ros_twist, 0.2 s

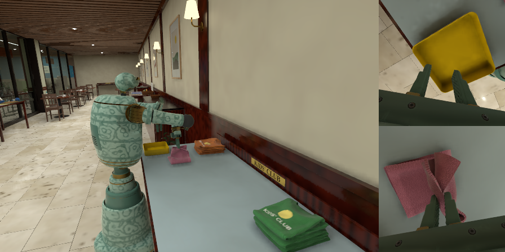R 406 -154 113, -11 -33 -94, -31 -89 35, 12. L 425 171 181, -1 1 -100, -90 -45 0, 39. Base. Camera -468 -1514 659, 57 79 -23, 81 -59 -3

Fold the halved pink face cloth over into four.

right_twist: {linear: {x: 0.027, y: 0.074, z: -0.064}, angular: {x: -0.36, y: 0.15, z: -0.01}}
right_gripper: {position: 0.006}
left_twist: {linear: {x: 0.000, y: 0.000, z: 0.000}, angular: {x: 0.00, y: 0.00, z: 0.00}}
left_gripper: {position: 0.039}
cmd_vel: {linear: {x: 0.000, y: 0.000}, angular: {z: 0.00}}
